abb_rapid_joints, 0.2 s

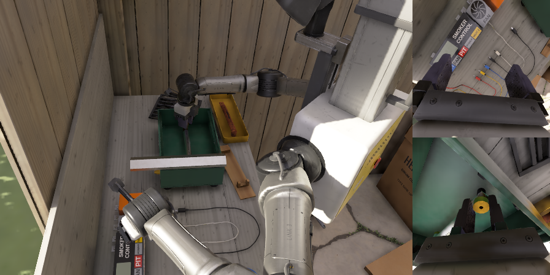R joints 68 10 -74 73 -114 94 47, 584 -6 87, 1 0 -100, 21 -98 0, 27. L joints 64 129 -74 137 -70 50 -6, 240 483 249, 40 -23 -89, -20 -97 16, 94. Torso joints 324. Base. Camera -161 768 965, 47 -58 -66, -74 -67 6
T_ROB_R: MoveAbsJ [68.0,10.1,-74.2,72.8,-114.4,93.7,46.6], vmax, fine, tool0;
T_ROB_R: g_MoveTo 26.5;
T_ROB_L: MoveAbsJ [63.9,128.8,-74.0,137.2,-70.5,49.7,-5.6], vmax, fine, tool0;
T_ROB_L: g_MoveTo 94.0;
Set_torso [323.8];
Set_base [0.0,0.0,0.0];

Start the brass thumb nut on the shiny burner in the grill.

T_ROB_R: MoveAbsJ [65.6,9.3,-70.1,72.7,-118.1,96.3,72.7], vmax, fine, tool0;
T_ROB_R: g_MoveTo 1.0;
T_ROB_L: MoveAbsJ [63.9,128.8,-74.1,137.2,-70.6,49.6,-5.6], vmax, fine, tool0;
